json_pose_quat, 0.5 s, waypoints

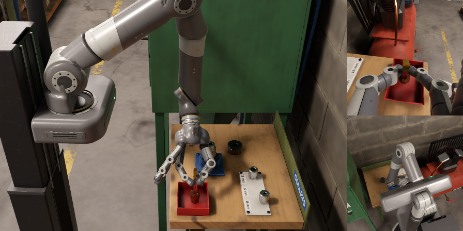R 435 -71 95, 9 -78 -62, -99 -12 0, 4, tips 0 -15 175, 30 118 163, 0 13 177, -30 116 163. Camera 420 -1082 1028, -4 82 -56, 100 5 0
{"arm": {"position": [0.435, -0.071, 0.095], "rotation": [0.289, 0.672, -0.598, 0.327], "gripper": 0.004, "thumb": [0.000, -0.015, 0.175], "index": [0.030, 0.118, 0.163], "middle": [0.000, 0.013, 0.177], "ring": [-0.030, 0.116, 0.163]}}

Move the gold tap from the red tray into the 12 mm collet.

{"arm": {"position": [0.454, 0.004, 0.165], "rotation": [0.253, 0.740, -0.511, 0.357], "gripper": 0.000, "thumb": [0.000, 0.005, 0.165], "index": [0.030, 0.103, 0.173], "middle": [0.000, -0.020, 0.159], "ring": [-0.030, 0.101, 0.173]}}
